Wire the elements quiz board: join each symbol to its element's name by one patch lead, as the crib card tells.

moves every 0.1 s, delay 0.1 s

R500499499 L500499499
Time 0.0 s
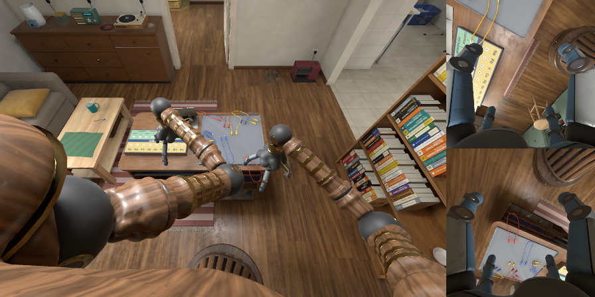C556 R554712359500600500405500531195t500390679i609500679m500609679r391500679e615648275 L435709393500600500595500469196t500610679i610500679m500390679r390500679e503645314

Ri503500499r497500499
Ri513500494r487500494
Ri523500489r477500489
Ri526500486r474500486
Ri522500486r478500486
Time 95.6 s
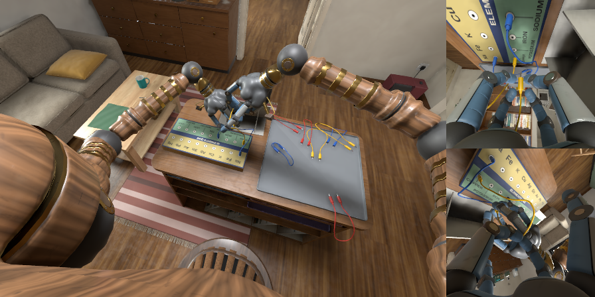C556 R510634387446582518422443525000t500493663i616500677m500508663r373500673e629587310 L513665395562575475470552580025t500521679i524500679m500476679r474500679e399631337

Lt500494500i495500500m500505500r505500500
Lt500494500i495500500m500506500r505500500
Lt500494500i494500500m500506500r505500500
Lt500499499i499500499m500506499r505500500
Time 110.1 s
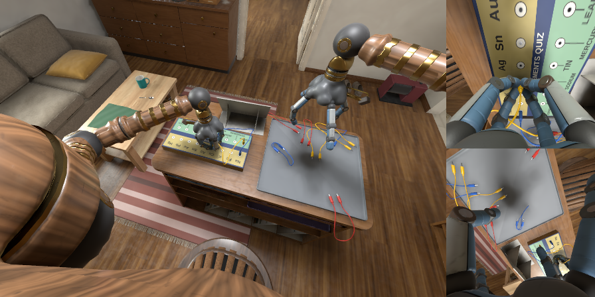C556 R591637374506599489400505494119t500430679i646500657m500569679r354500657e646559296 L488688378514599495455511588005t500512678i512499678m499487678r488501678e386626333

R524504506499496492500e493495508
R515503503499497495500
R507502501500498497500
hold
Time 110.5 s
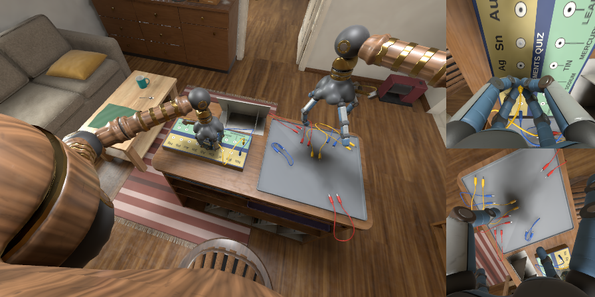C556 R601638376515598487402514488119t500430679i646500657m500569679r354500657e645558297 L488688378514599495455511588005t500512678i512499678m499487678r488501678e386626333

hold
hold
R495502497t500506500m500494500 Lt500479485i467501474m501531476r532499475
R489505494501499501500t500511500m500489500 L500498499t500496493i488501488m501511489r512499489
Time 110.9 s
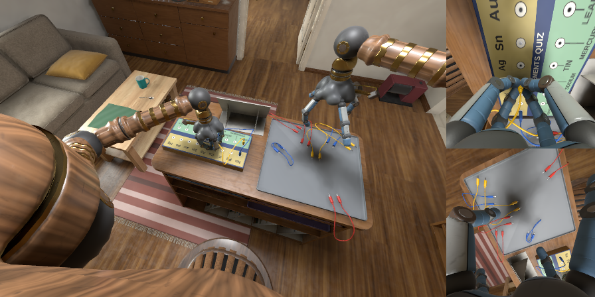C556 R600639376516598487402515488119t500430679i646500657m500569679r354500657e645558298 L488688378514599495455511588005t500512678i512499678m499487678r488501678e386626333

R481511491502497502500t500512500m500488500 L500492499t500516500i513501498m501487499r487499499
R476516489502497503500t500512500m500488500 L500483499t500517501i522501501m501478502r478499502
R474521489502496504500t500513500m500488500e498515503 L500470499t500523503i525500503m500475504r475499503e500495505
R476524489502496504500t500513497m500488500e498516502 L501463498t500512502i516500503m500484503r485500503e501485512
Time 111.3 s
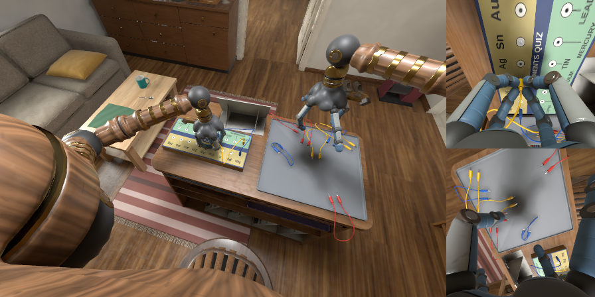C556 R591645373513599490402512485091t500445679i646500657m500556679r354500657e645563297 L488683378514599495455511588033t500527678i526500677m500474677r474500677e386624334

R478528490502496504500t500513491m500488495e499519501 L501459499t500505501i505500501m500495501r495500501
R480530492503496504500t500512488m500488490 L501457500499500499500
R483532492503496504500t500511487m500489487 L501457499498500495500t500499500r501500500
R486532492502496503500t500512492m500488489 L500457500497500491500
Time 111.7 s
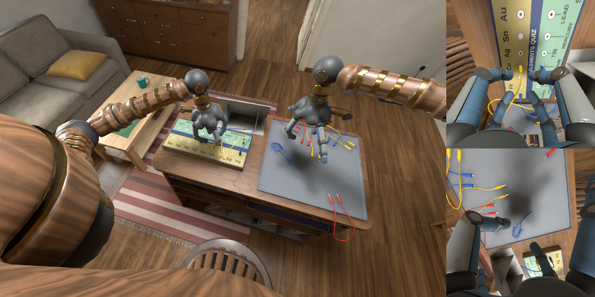C556 R581658369508599494403507478058t500462669i646500657m500540672r354500657e645572297 L488664378516599495455512588051t500535679i535500679m500465679r464500679e384617338

R487533493502496504500m500489493 L500457499495500487500
R489534495503496504500m500489497e499523497 L501458499494500485500
R493534496503496503500m500490499e499520497 L508463497495500484500
R496532497503497503500t500501500m500489500 L514471495495500485500
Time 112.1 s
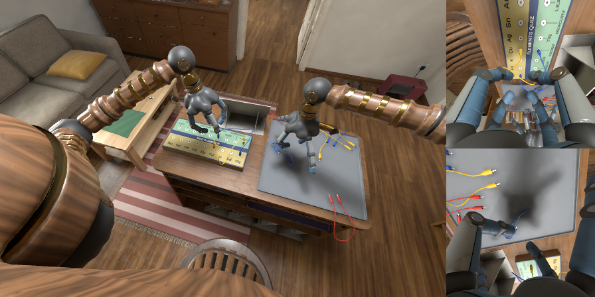C556 R576673367504600498404503472035t500472663i646500657m500527663r354500657e645581296 L489645378535593489458526587051t500535679i535500679m500465679r465500679e381617335

R498525497502498503500t500503500m500495500 L517486495496500489500e505510497
R500516498501498502500t500504500m500495500 L516498495497500492500
R501507498501499501500t500504500 L510502496
Rt500505500
